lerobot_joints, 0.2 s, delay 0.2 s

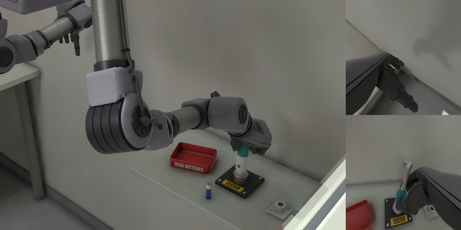R joints -33 27 108 10 -31 57, 335 -381 128, 21 37 -91, 86 -52 -1, 33, tips 15 23 124, 23 71 125, 5 71 125, -11 40 66, -27 37 59. L joints -11 -4 111 -38 -80 63, 375 346 196, 4 2 -100, -45 -89 -3, 96, tips 15 12 123, 26 -105 124, 5 -106 125, -16 -106 122, -40 -102 103. Torso joints 691. Base. Camera -555 -872 818, 66 55 -52, 64 -77 1
{"right_j1.pos": -33.3, "right_j2.pos": 27.4, "right_j3.pos": 108.2, "right_j4.pos": 10.0, "right_j5.pos": -31.0, "right_j6.pos": 57.4, "right_grip.pos": 35, "right_thumb_x.pos": 14.8, "right_thumb_y.pos": 22.7, "right_thumb_z.pos": 124.0, "right_index_x.pos": 22.6, "right_index_y.pos": 70.7, "right_index_z.pos": 125.3, "right_middle_x.pos": 5.0, "right_middle_y.pos": 71.1, "right_middle_z.pos": 125.1, "right_ring_x.pos": -11.3, "right_ring_y.pos": 39.8, "right_ring_z.pos": 66.1, "right_little_x.pos": -27.0, "right_little_y.pos": 37.4, "right_little_z.pos": 59.1, "left_j1.pos": -10.9, "left_j2.pos": -4.1, "left_j3.pos": 110.8, "left_j4.pos": -37.5, "left_j5.pos": -79.6, "left_j6.pos": 62.8, "left_grip.pos": 100, "left_thumb_x.pos": 15.0, "left_thumb_y.pos": 12.0, "left_thumb_z.pos": 123.1, "left_index_x.pos": 25.9, "left_index_y.pos": -105.4, "left_index_z.pos": 124.4, "left_middle_x.pos": 5.0, "left_middle_y.pos": -106.2, "left_middle_z.pos": 125.3, "left_ring_x.pos": -16.1, "left_ring_y.pos": -106.3, "left_ring_z.pos": 121.7, "left_little_x.pos": -39.7, "left_little_y.pos": -102.0, "left_little_z.pos": 103.2, "t1.pos": 690.8, "forward.pos": 0.0, "left.pos": 0.0, "turn_left.pos": 0.0}

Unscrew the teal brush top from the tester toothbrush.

{"right_j1.pos": -25.8, "right_j2.pos": 5.0, "right_j3.pos": 103.9, "right_j4.pos": -36.2, "right_j5.pos": -55.2, "right_j6.pos": 106.2, "right_grip.pos": 35, "right_thumb_x.pos": 14.6, "right_thumb_y.pos": 22.5, "right_thumb_z.pos": 123.8, "right_index_x.pos": 22.7, "right_index_y.pos": 70.7, "right_index_z.pos": 125.3, "right_middle_x.pos": 5.0, "right_middle_y.pos": 71.4, "right_middle_z.pos": 125.2, "right_ring_x.pos": -11.4, "right_ring_y.pos": 39.7, "right_ring_z.pos": 66.1, "right_little_x.pos": -27.3, "right_little_y.pos": 37.4, "right_little_z.pos": 59.0, "left_j1.pos": -10.9, "left_j2.pos": -4.1, "left_j3.pos": 110.7, "left_j4.pos": -37.5, "left_j5.pos": -79.6, "left_j6.pos": 62.8, "left_grip.pos": 100, "left_thumb_x.pos": 15.0, "left_thumb_y.pos": 11.9, "left_thumb_z.pos": 123.1, "left_index_x.pos": 25.9, "left_index_y.pos": -105.4, "left_index_z.pos": 124.4, "left_middle_x.pos": 5.0, "left_middle_y.pos": -106.2, "left_middle_z.pos": 125.3, "left_ring_x.pos": -16.1, "left_ring_y.pos": -106.3, "left_ring_z.pos": 121.7, "left_little_x.pos": -39.7, "left_little_y.pos": -102.0, "left_little_z.pos": 103.2, "t1.pos": 690.8, "forward.pos": -0.2, "left.pos": -0.2, "turn_left.pos": 0.0}
